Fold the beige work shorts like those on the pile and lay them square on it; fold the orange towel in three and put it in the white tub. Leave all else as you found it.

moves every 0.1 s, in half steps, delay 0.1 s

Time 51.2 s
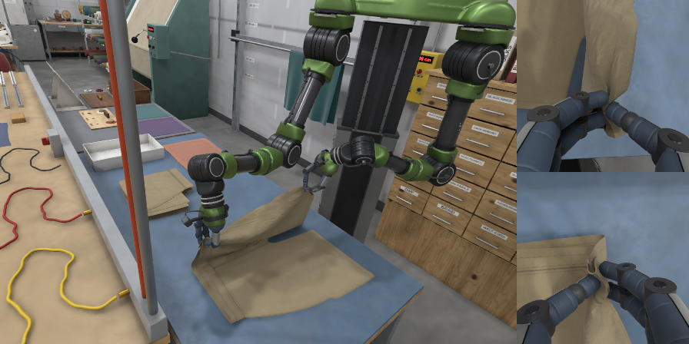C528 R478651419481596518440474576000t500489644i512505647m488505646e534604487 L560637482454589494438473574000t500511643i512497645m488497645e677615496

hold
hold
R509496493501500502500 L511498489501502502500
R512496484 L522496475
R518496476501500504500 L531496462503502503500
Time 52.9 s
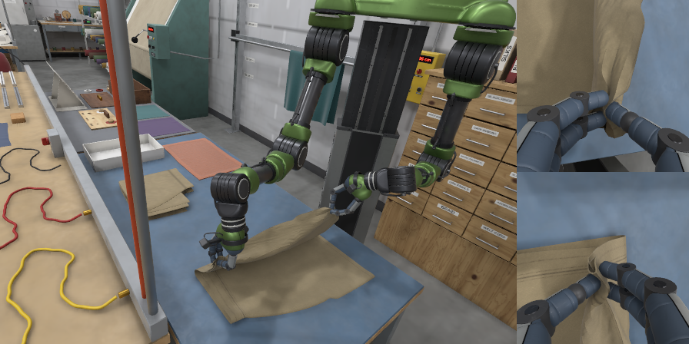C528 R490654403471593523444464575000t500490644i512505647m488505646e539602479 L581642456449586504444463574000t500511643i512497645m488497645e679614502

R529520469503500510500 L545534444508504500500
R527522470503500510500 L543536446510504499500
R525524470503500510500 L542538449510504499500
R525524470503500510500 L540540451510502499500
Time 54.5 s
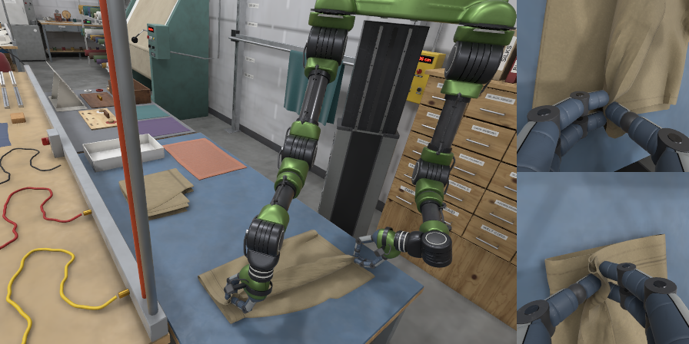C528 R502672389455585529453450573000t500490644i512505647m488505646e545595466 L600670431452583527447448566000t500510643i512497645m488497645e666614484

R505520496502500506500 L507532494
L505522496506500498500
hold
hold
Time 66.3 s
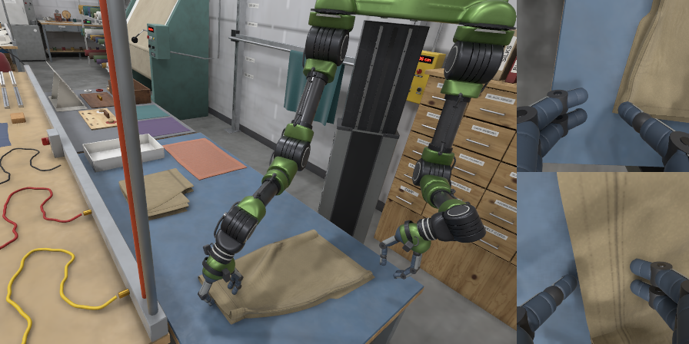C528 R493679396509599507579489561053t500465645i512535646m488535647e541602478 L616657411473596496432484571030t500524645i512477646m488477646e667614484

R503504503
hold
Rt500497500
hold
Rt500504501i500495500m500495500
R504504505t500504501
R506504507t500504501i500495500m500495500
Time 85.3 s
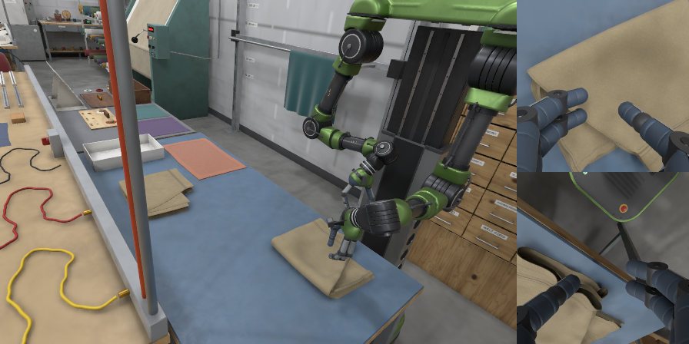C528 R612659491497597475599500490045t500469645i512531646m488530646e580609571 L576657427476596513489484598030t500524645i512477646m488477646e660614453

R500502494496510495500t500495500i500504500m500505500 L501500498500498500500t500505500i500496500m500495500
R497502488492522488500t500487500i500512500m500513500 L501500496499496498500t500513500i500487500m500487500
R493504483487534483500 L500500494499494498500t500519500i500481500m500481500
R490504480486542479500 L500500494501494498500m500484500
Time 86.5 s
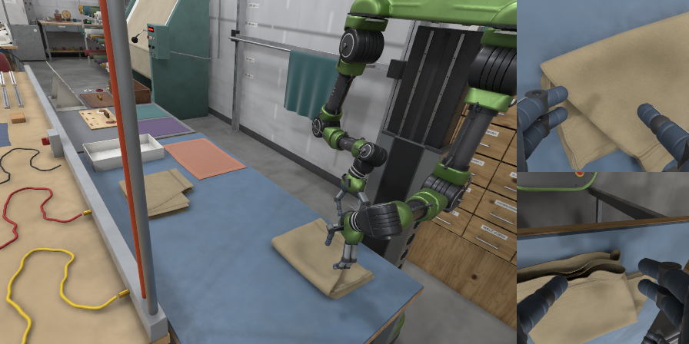C528 R603660478502588453565463433070t500456645i512543646m488543646e590609576 L575658423479597512477484596069t500544645i512458646m488457647e659614452

R434496458482582472500 L501502487501488496500
R428496458482586472500 L501502487501488496500
R422496459484588471500 L501500487500488494500
R417498463486592471500 L500500485500486494500
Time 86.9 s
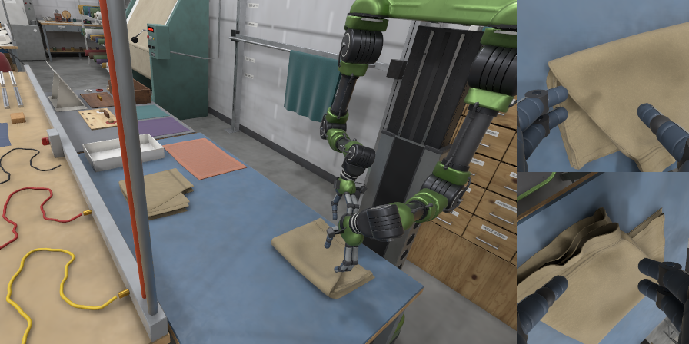C528 R592660471492584446522448417070t500456645i512543646m488543646e598611573 L575659420481598511470484594069t500544645i512458646m488457647e659614451

R413498464486594471500 L500500485501486496500
R412500466488594470500 L500502485501486496500
R411502471489596470500 L501502487501488496500
R411504473491596469500 L501502487501488496500
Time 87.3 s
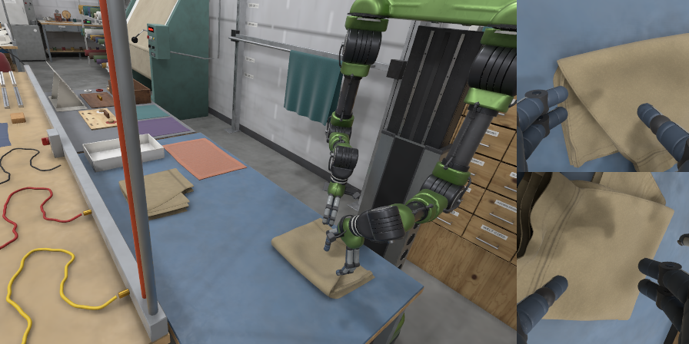C528 R578660465478582447469443424070t500456645i512543646m488543646e603613566 L575659418484598510463484591069t500544645i512458646m488457647e658614450

R415504478495596468500 L501500487501488496500
R417506479495596466500 L500500485503486495500
R422506482497594466500 L501500487503486495500
R427506485499592465500 L501502487503488495500
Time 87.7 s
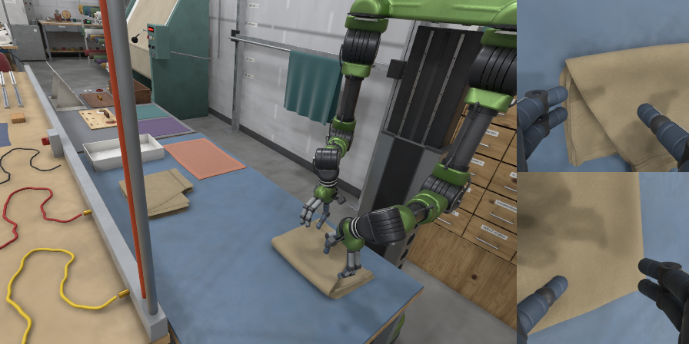C528 R564661461468586460426451455070t500456645i512543646m488543646e603614555 L575659415486598510456485588069t500544645i512458646m488457647e657614450

R432506488500590463500 L501502487501488496500
R437506489500588463500 L501502487501488496500
R443504489500586463500 L501500489501488496500
R449502489500582463500 L501500489501488496500
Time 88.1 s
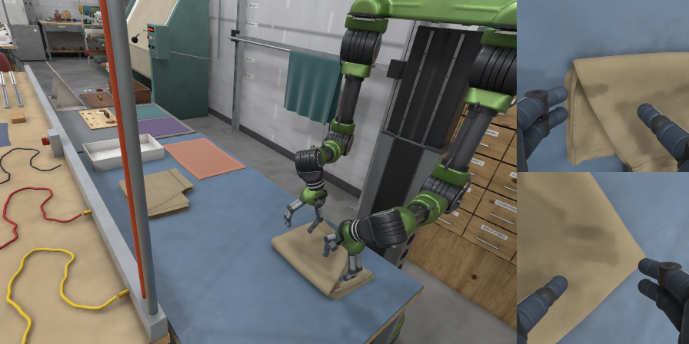C528 R553662459470592476405469498070t500456645i512543646m488543646e600615545 L575660413487599510449485585069t500544645i512458646m488457647e656613449

R456500490501576460500 L501500489501490496500
R460498492501572460500 L501500489501490496500
R464496491500568463500 L499500490501490496500
R469494492500564463500 L500500492501490498500
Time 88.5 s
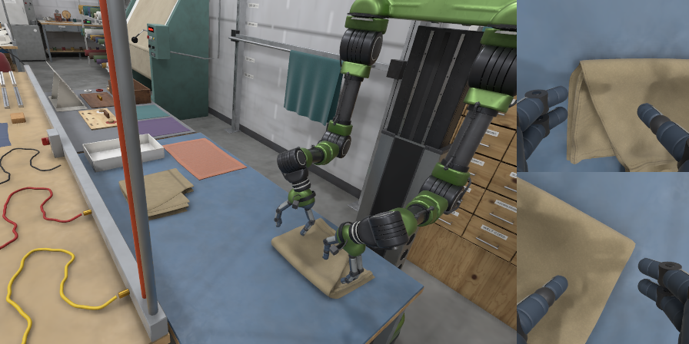C528 R546663457483598487409490539070t500456645i512543646m488543646e594614539 L575660411489599510444486582069t500544645i512458646m488457647e656613448

R473492491501558465500 L500500494501492498500
R475490492499552467500 L502498493501492498500
R478488494500546469500 L502498493501492498500
R480488495498540471500
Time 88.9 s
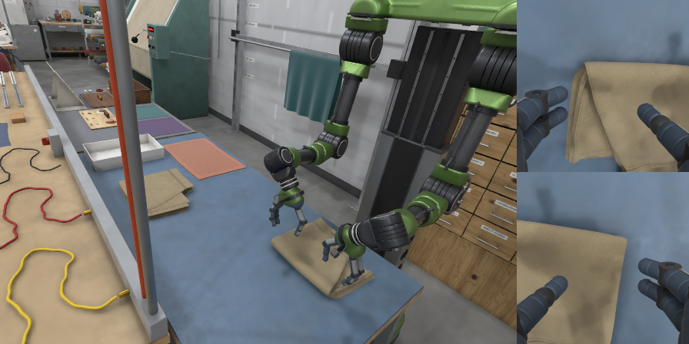C528 R541662456499600490426506566070t500456645i512543646m488543646e589614535 L575660410491599511440486579069t500544645i512458646m488457647e655613447

R486490496498528480500 L501500498499496498500
hold
hold
hold
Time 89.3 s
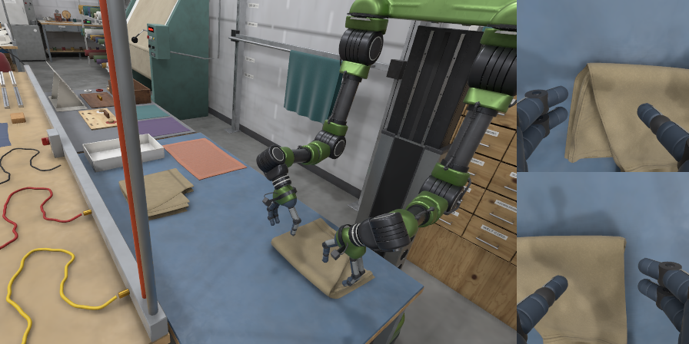C528 R539660455509599489437514577070t500456645i512543646m488543646e587613533 L575660409491599510438486577069t500544645i512458646m488457647e655613447

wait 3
R501500502
hold
hold
R502514501 L504514499
R504530501501502502500 L506528498
R506540500502502501500 L508540498
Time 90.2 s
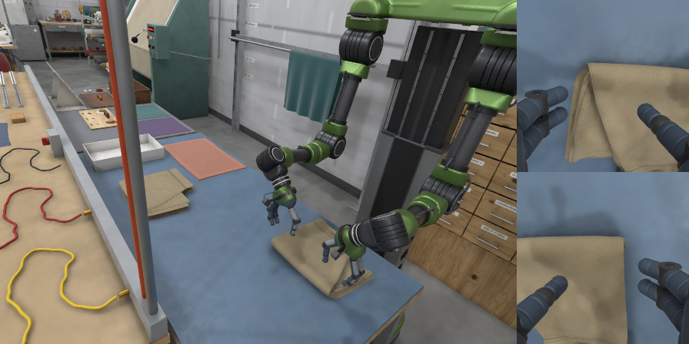C528 R539661455509599489438514577070t500456645i512543646m488543646e586613533 L575661409491599510438487577069t500544645i512458646m488457647e655613447

R506542498 L508542498499502498500
R504540499 L506540498
R504538499 L505536496498502499500
R504534499501502502500 L505534496
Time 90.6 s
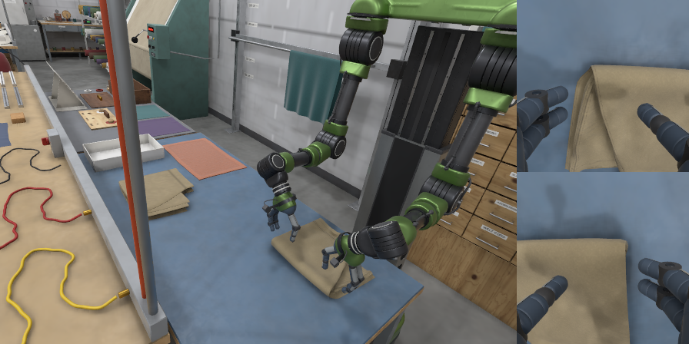C528 R540667454508599490438513578070t500456645i512543646m488543646e587613533 L576667408492599511438487578069t500544645i512458646m488457647e655613447

R504532499 L506532498
R504528501 L504528499
R504526501 L504526501
R504524501 L502522499
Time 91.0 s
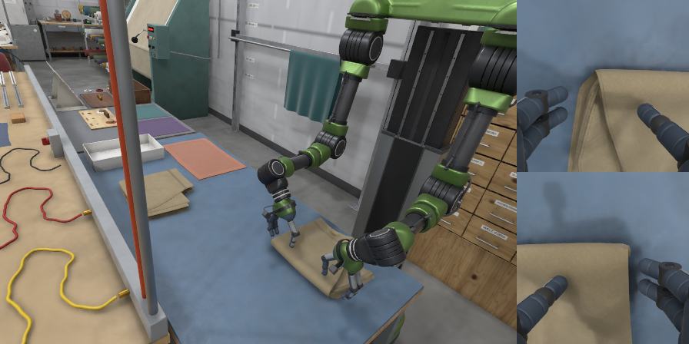C528 R540673454508599490439512578070t500456645i512543646m488543646e587613533 L577673408493599510439488578069t500544645i512458646m488457647e655613447

R502520499 L502522501
R502518499 L500518500
R502514499 L502516501
R502512501 L502512501
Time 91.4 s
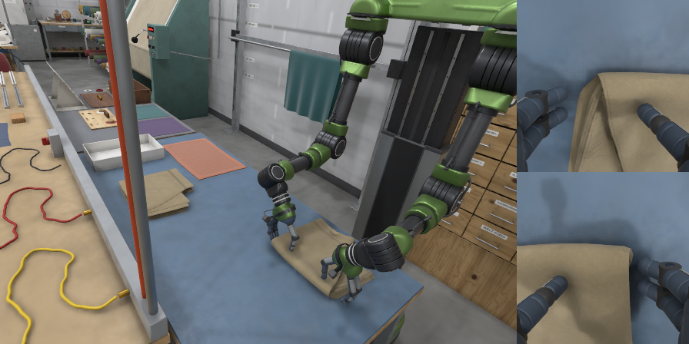C528 R540677454508599490439512578070t500456645i512543646m488543646e587613533 L577677408493599510439488578069t500544645i512458646m488457647e655613447

R501508502 L502508501
R501506502 L501506502
R501504502
hold
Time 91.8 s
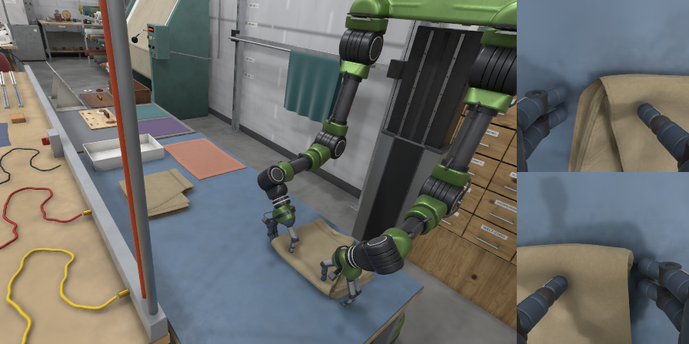C528 R540678454508599490439512578070t500456645i512543646m488543646e587613533 L577678408492599510439488578069t500544645i512458646m488457646e655613447

Rt500500501
Li500499500
hold
Ri500500501m500501501 Lt500501500
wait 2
R504504499t500501499i500498500m500499500 L501502502t500498500i500501500m500502500
R505504496498500499500t500504500i500495500m500495500 L499502504502500501500t500495500i500505500m500505500
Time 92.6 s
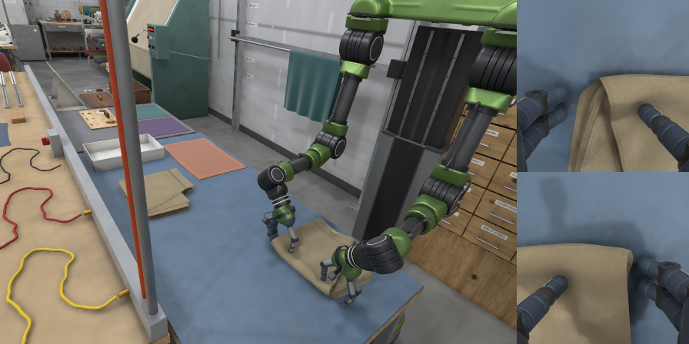C528 R540678454507599490439512578070t500456646i512543647m488542647e587613533 L577678408493599509439488578070t500544645i512457646m488457646e655613446

R505504496497500497500t500505500 L498502507503500503500t500495500
R507504496t500505500i500495500 L496502507t500495500i500505500m500505500
R507504496497500497500t500505500i500495500m500495500 L496502507503500503500t500495500i500505500m500505500
R507504496495500497500t500505500i500495500m500495500 L496504507503502503500t500495500i500505500m500505500
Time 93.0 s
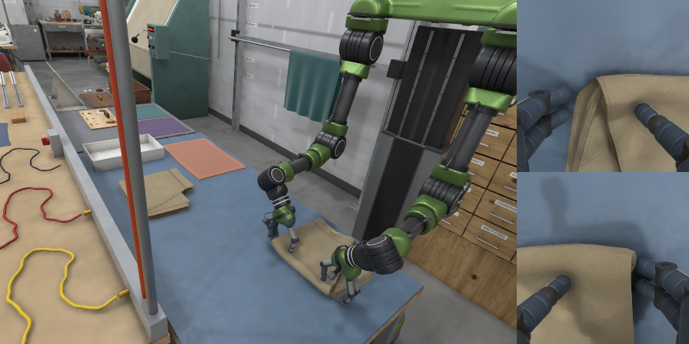C528 R541678453508599490439513578063t500460646i512539647m488540647e587613533 L576678408492599510439487578062t500540645i512461646m488461646e655613446

R507504496495500495500t500505500i500495500m500495500 L496504507505500503500t500495500i500505500m500505500
R507504496t500505500i500495500m500495500 L498504507505500503500t500495500i500505500m500505500
R507504496t500505500i500495500m500495500 L496504507505500503500t500495500i500505500
R507504496497500497500t500505500i500495500m500495500 L496504507504500505500t500495500m500504501
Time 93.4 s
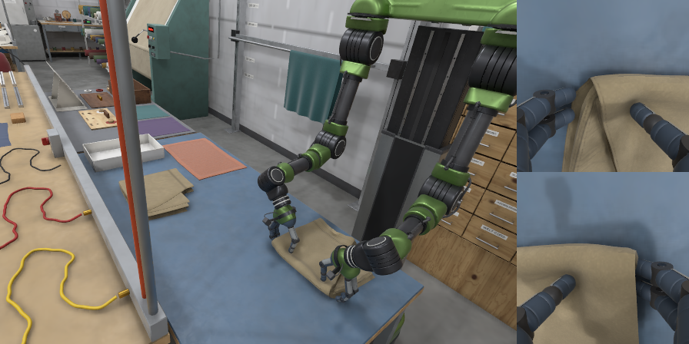C528 R542678452510599488439516578054t500464646i512535646m488535646e587613533 L575679409490599512439485578053t500535645i512466646m488465646e654613446

R507504496495500497500t500505499i500495500m500495500 L496504507504500505500t500495500i500504501m500504501
R507504496495500495500t500506499m500495500 L498504509t500495500i500504501m500504501
R507504496t500505500i500495500m500495500 L498504509505500503500t500495500i500504501m500504501
R507506494497500497500t500505500m500495500 L496506509505500503500t500495500i500505500m500505500
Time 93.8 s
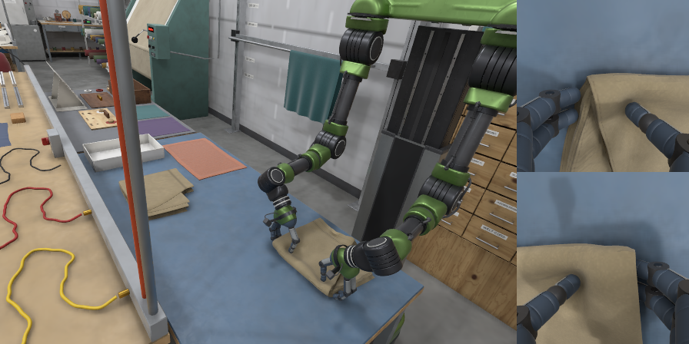C528 R542679451511598486440518578045t500469645i512532646m488530646e587613533 L575678410488598513439482578044t500531646i512470647m488468646e655613446

R507506494497500497500t500504500m500496500 L496506509505500503500t500495500i500506500
R507504494495500497500t500505500i500496501m500496500 L496506509505500503500t500495500i500506500m500505500
R507504496495500495500t500505500m500496500 L496504509505500503500t500495500i500505500
R507506496t500505500i500496501m500496500 L496504509505500503500t500495500i500505500m500504501
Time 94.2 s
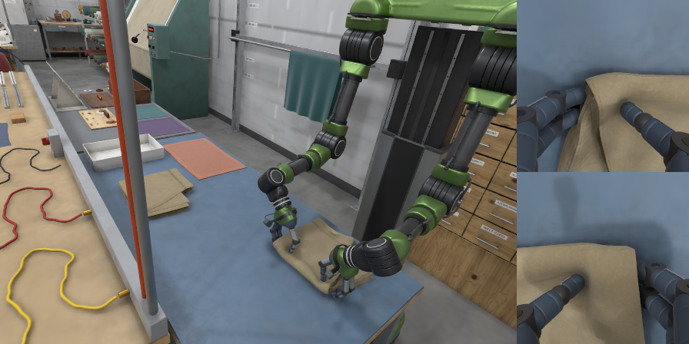C528 R543679450512598484440520577037t500474645i512529646m488525646e586613532 L574679411487598515440480577034t500525646i512476647m488473646e654613446

R507506496496500495500t500505500i500496500m500496500 L496504507505500503500t500495500i500505500m500504501
R509506495t500505500i500496500m500496500 L496504507503500503500t500494500i500505500m500504501
R509506495497498497500t500505500i500496501m500496501 L496504507504500505500t500494500i500505500m500504501
R509506493497498497500t500506500m500496501 L496504509t500494500i500505500m500504501
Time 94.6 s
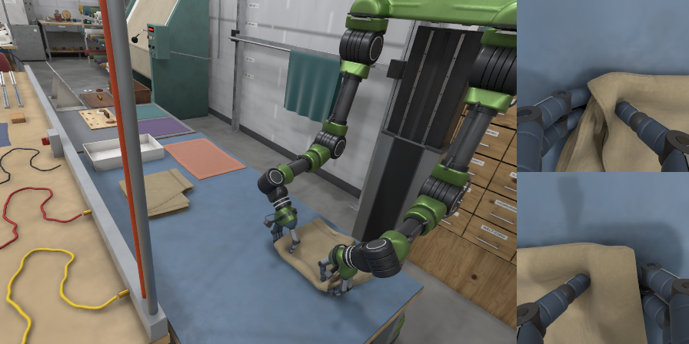C528 R544679450514597482440523577028t500478646i512525646m488521646e586613532 L573679412486597517440478577024t500521646i512481647m488477646e654613446

R507506496497500497500t500506500i500496501m500495501 L496504509505500503500t500494499i500506499m500504500
R507506496497500497500t500506500i500496501m500494500 Lt500493499i500506499m500505500
R505506496497500497500t500507499i500495500m500494499 L498506507t500493499i500506499m500505500
R506506498t500507499i500495500m500493499 L499504504502500501500t500499499m500505500
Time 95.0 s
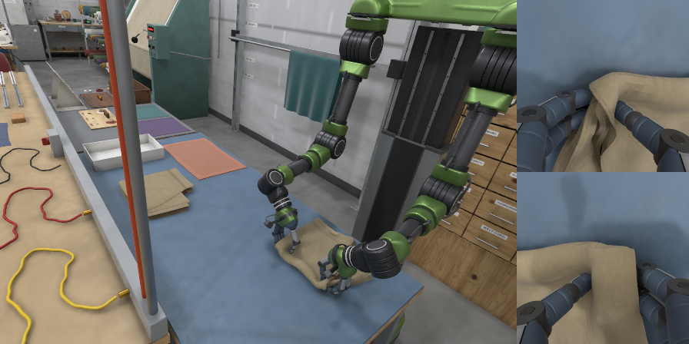C528 R544679449515597481440524577020t500483646i512521646m488517647e586613532 L572679413484597519440475576017t500516646i512484647m488481646e654613446

Rt500505499i500495500 Li500506499m500505500
Rt500501499i500495500m500494499 Li500506499m500505500
Rt500501499i500495500m500493499 Li500506500m500505500
Ri500495500 Lt500499500i500506500m500505500
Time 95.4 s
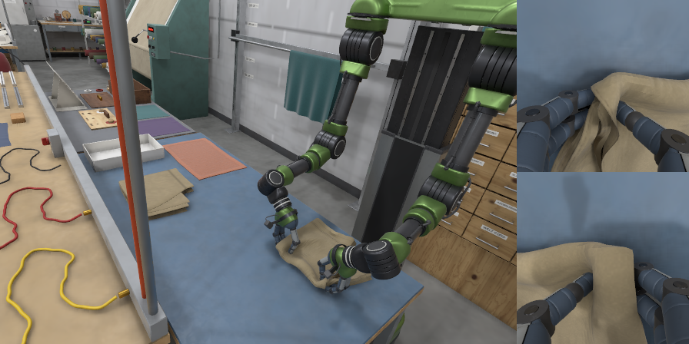C528 R545679448516597480441526576014t500485646i512518647m488514647e586613532 L572679413484597520440474576015t500517646i512486647m488484647e654613446

Ri500495500m500493499 Li500507499m500506500
Rt500502499i500495500m500493499 Li500508499m500506500
Ri500494500m500493499 Li500508498m500507499
Ri500494500m500497499 Li500508499m500507499
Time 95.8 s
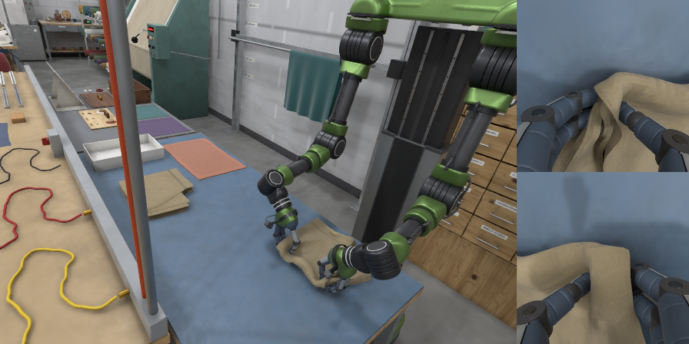C528 R545679448516597480441526576013t500483646i512516647m488511648e586613532 L572679413484597520440474576013t500519646i512489648m488487647e654613446

Rt500502499i500494500 Li500503499m500508499
Ri500493499 Lt500493497i500506497m500505498
Rt500507497i500495497m500493497 Lt500483493i500514493m500512494
Rt500517493i500488494m500486494 Lt500474488i500520490m500518491
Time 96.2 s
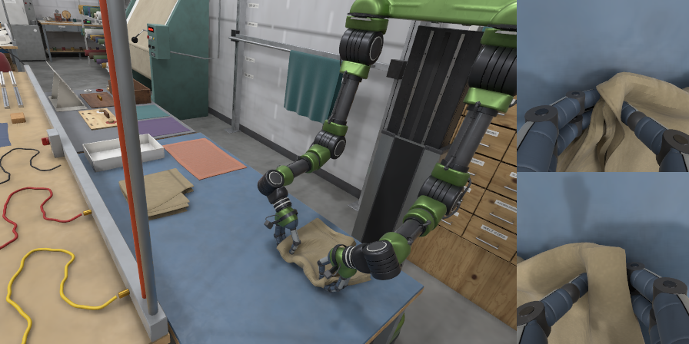C528 R545679448516597480441526576013t500482646i512512648m488510647e586613532 L572679413484597520440474576011t500519646i512492648m488490648e654613446

Rt500525488i500482491m500480490 Lt500473487i500522489m500520490
Rt500525487i500481491m500480490 L501502502
Rt500523488i500482492 Lt500476489
hold
Rt500522489
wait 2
R501498504499500502500 L502498499497500503500
R501492504495500504500 L504492499495500505500
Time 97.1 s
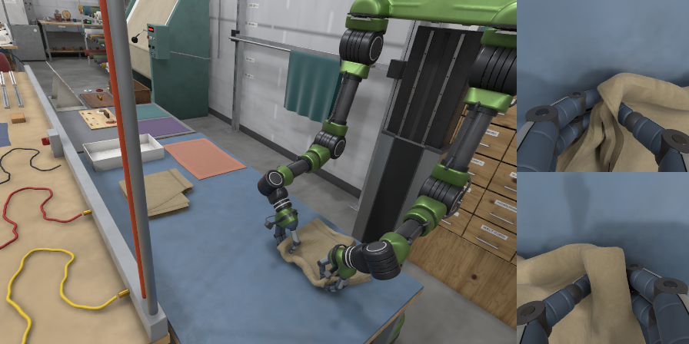C528 R545679448516597480441526576007t500486644i512511646m488508647e586613532 L572679413484597520440474576006t500516645i512493647m488492646e654613446

R500486506493500506500 L506486498494500508500
R500480508491500507500 L508482498494500510500
R500476508492500508500 L508476500494500510500
R503472510490500509500 L508472500494502510500i500520490m500518491
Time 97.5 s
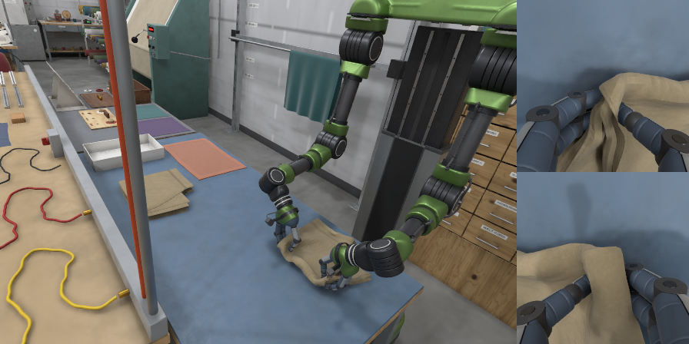C528 R545677449513596476440527575007t500486644i512510646m488508647e588614534 L573677413480596518441473577006t500516645i512493647m488492646e656613448

R503470510490500509500 L508470500495502512500
R505466509490500507500 L509468502493500512500
R505466509490500507500 L509466502494500514500
R505464509488498510500 L509464502494500514500
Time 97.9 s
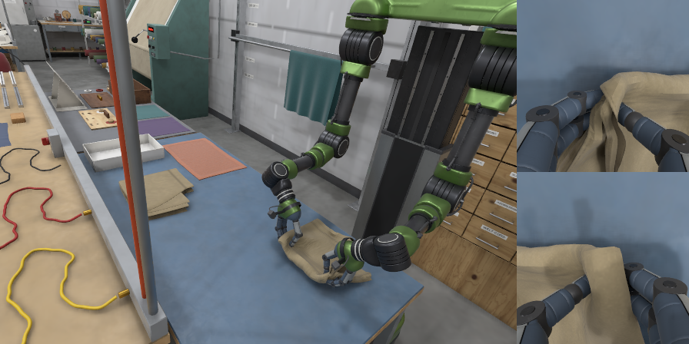C528 R545672450509595471439528574007t500486644i512510646m488508647e591614538 L574672413474595515444472578006t500516645i512494647m488492646e660614450

R505460509486498510500 L509460504494500514500
R507456510487498512500 L510456506492500515500
R510450512485500513500 L512450507490502517500
R512446513483498513500 L515444508491502519500
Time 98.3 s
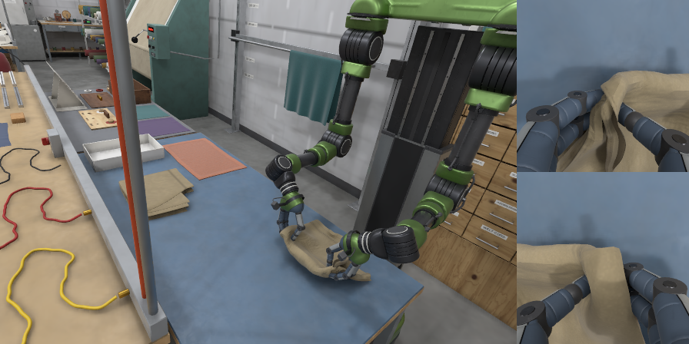C528 R546666451504593464436530571007t500486644i512510646m488508647e595615541 L575666413466593511446471579006t500516645i512494647m488492646e664615454

R514438515481498514500 L517438510489502522500
R517434516481498516500 L520434511489502522500t500476488
R517432518481498516500 L520430513489502522500
R517430518481498516500 L520430513489502522500
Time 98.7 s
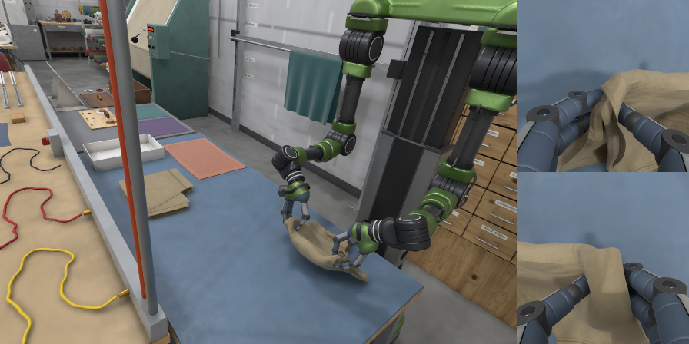C528 R548656453497589455434532568006t500486644i512510646m488508646e601615547 L577656415455589506450470581006t500516645i512494647m488492646e669615459

R517430516481498516500 L520430513489502522500
R517430516481498514500 L520432513491502521500
R514434515483498513500 L518434514491502519500
R514438515486498510500 L518438512492502517500
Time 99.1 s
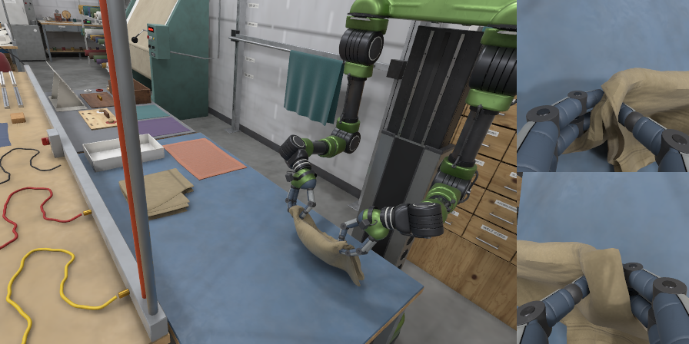C528 R550645455490584446430533564006t500486644i512509646m488508646e607614552 L580645417445584502455469584006t500516645i512494647m488492646e674615465

R514442513488498510500 L515442510494502514500
R511446511490498509500 L513446509495502512500
R511450511490498509500 L513450509495502512500
R511450511490498507500 L513450509494502510500
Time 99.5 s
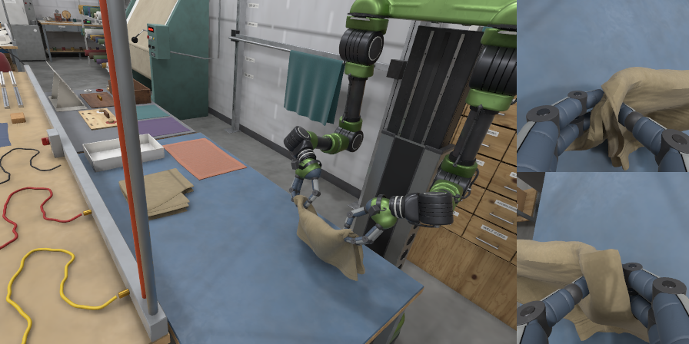C528 R552636456486579441428533561006t500486644i512509645m488508646e611614555 L582636419439579500458468585006t500516645i512494647m488492646e677614469

R511452511490498507500 L513452509494502510500
R511452511491498507500 L513452509494502510500
R509454510491498507500 L512454507496500509500
R509454510491498507500 L512454507496500509500
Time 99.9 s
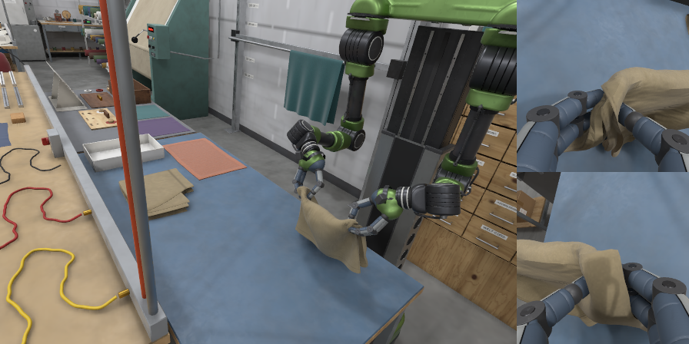C528 R554629458484575436426534558006t500486644i512509645m488508646e614613557 L583629420435576498461469587006t500516645i512494647m488492646e678614471

R509456510493498506500 L510456507496502509500
R509458510493498506500 L510458507496502509500
R509460510493498506500 L510460507496502507500
R508460508 L510460506498502507500
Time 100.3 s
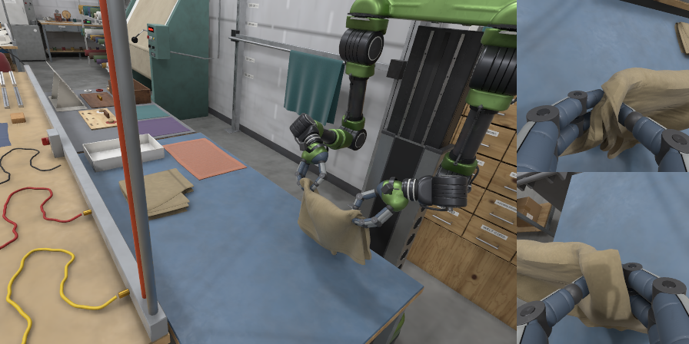C528 R555622459482572433425533556006t500486644i512509645m488508646e615613558 L584622421431572497463469587006t500516645i512494647m488492646e679613473

R508462508495498504500 L510462506497502505500
R508462506 L510464506497500505500
R508466506497498503500 L508466506
R506468507 L508468506499500502500
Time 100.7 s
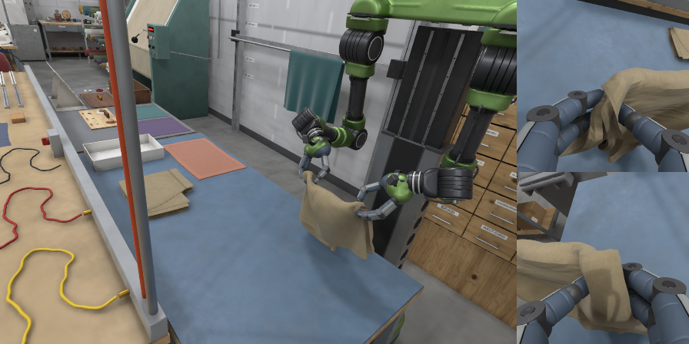C528 R556616460481570431424534555006t500486644i512509645m488508646e616612559 L586616422429570496464469588006t500516645i512494647m488492646e679613473

R504476507 L505476505
hold
hold
R501496502 L502496499
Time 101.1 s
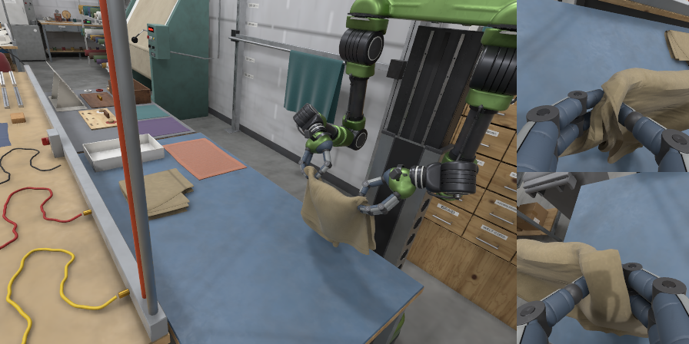C528 R557613460481570431423533554006t500486644i512509645m488508646e616612559 L586612422428570496465469588006t500516645i512494647m488492646e679613473

hold
hold
hold
hold
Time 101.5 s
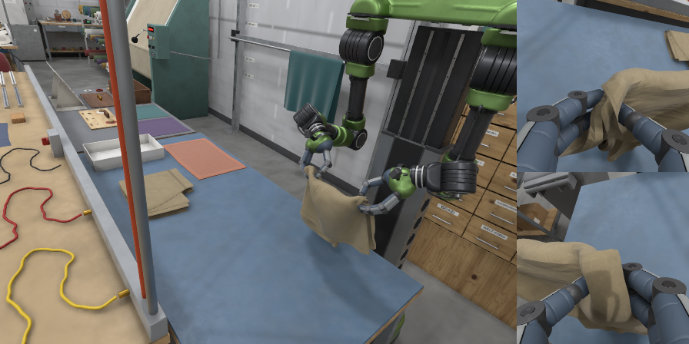C528 R557612460481570431423533554006t500486644i512509645m488508646e616612558 L586612422428570496465469588006t500516645i512494647m488492646e679613473

hold
hold
B501497500
B502491500
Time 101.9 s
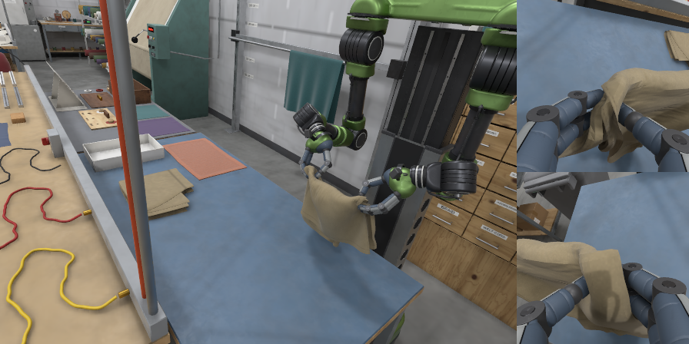C528 R557612460481569431423533554006t500486644i512509645m488508646e616612558 L586612422428569496465469588006t500516645i512494647m488492646e679613473

L501500502 B503484500
B505477500
B506471500
B507466500
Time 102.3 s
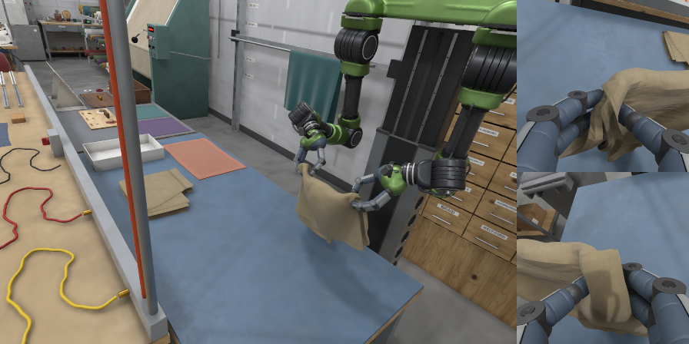C528 R551612465481570431423533554006t500486644i512509645m488508646e611612562 L580612427428569496465469588006t500516645i512494647m488492646e674613477

B508460500
B510455500
B511450500
B512446500
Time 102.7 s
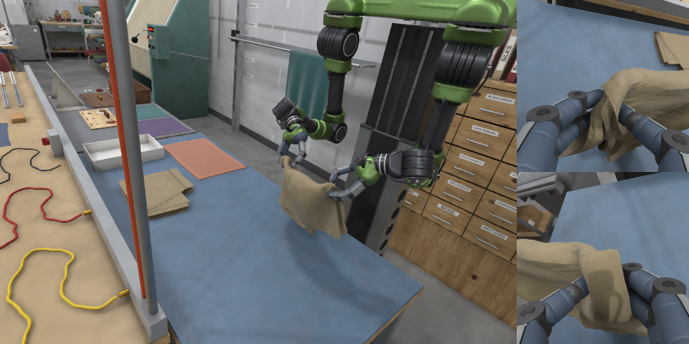C528 R536612477481570431423533554006t500486644i512509645m488508646e597612574 L566612439428569496465469588006t500516645i512494647m488492646e660613488

B512442500
B513439500
B514436500
B514434500
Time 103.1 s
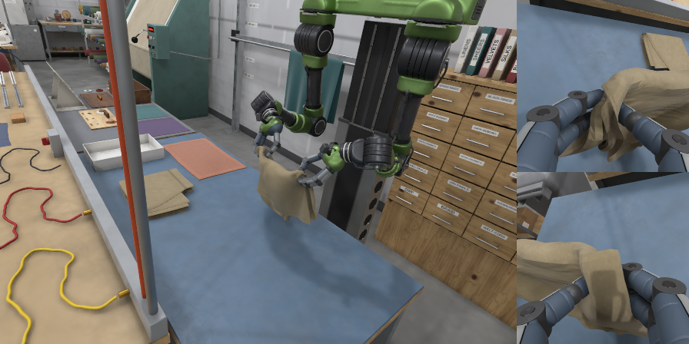C528 R515612494481570431423533554006t500486644i512509645m488508646e577612590 L545612456428569496465469588006t500516645i512494647m488492646e640613505

B514432501
B515431501
B515430500
B515430500
